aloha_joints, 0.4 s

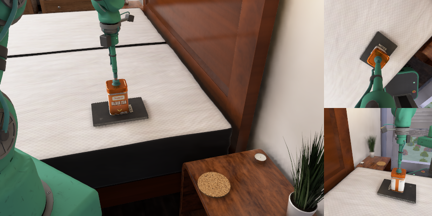R joints -21 36 25 66 -17 63 4, 655 232 168, 0 0 -100, 0 -100 0, 0. Torso joints 391. Camera -56 -382 674, 72 42 -55, 51 -86 0
[-0.370, 0.628, 0.430, 1.149, -0.294, 1.096, 0.073, 0.00, 0.391]

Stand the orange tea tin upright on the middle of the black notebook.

[-0.370, 0.626, 0.436, 1.154, -0.291, 1.084, 0.077, 1.00, 0.391]
